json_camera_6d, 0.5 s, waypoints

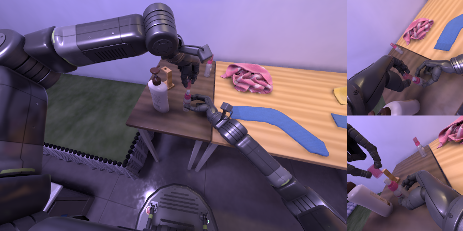R 70 -60 541, -88 -15 46, 40 -76 52, 29, tips 15 22 124, 26 66 126, 6 66 126, -10 43 56, -22 42 51. L 56 -127 448, 4 57 82, -61 66 -43, 15, tips 15 -32 124, 24 -61 126, 6 -62 125, -10 -43 56, -22 -42 51. Base. Camera 459, -3 -58 -81
{"right": {"position": [0.070, -0.060, 0.541], "rotation": [-0.268, -0.638, -0.722, 0.397, -0.756, 0.520], "gripper": 0.029, "thumb": [0.015, 0.022, 0.124], "index": [0.026, 0.066, 0.126], "middle": [0.006, 0.066, 0.126], "ring": [-0.010, 0.043, 0.056], "little": [-0.022, 0.042, 0.051]}, "left": {"position": [0.056, -0.127, 0.448], "rotation": [0.788, 0.486, -0.378, -0.614, 0.662, -0.429], "gripper": 0.015, "thumb": [0.015, -0.032, 0.124], "index": [0.024, -0.061, 0.126], "middle": [0.006, -0.062, 0.125], "ring": [-0.010, -0.043, 0.056], "little": [-0.022, -0.042, 0.051]}, "base": [0.000, 0.000, 0.000]}

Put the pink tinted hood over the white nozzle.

{"right": {"position": [0.071, -0.059, 0.544], "rotation": [-0.271, -0.638, -0.721, 0.398, -0.756, 0.519], "gripper": 0.014, "thumb": [0.015, 0.054, 0.114], "index": [0.021, 0.046, 0.119], "middle": [0.006, 0.053, 0.121], "ring": [-0.010, 0.043, 0.056], "little": [-0.022, 0.041, 0.051]}, "left": {"position": [0.056, -0.122, 0.453], "rotation": [0.784, 0.488, -0.384, -0.619, 0.654, -0.435], "gripper": 0.001, "thumb": [0.016, -0.042, 0.121], "index": [0.023, -0.056, 0.123], "middle": [0.006, -0.057, 0.123], "ring": [-0.011, -0.043, 0.056], "little": [-0.021, -0.041, 0.051]}, "base": [0.000, 0.000, 0.000]}
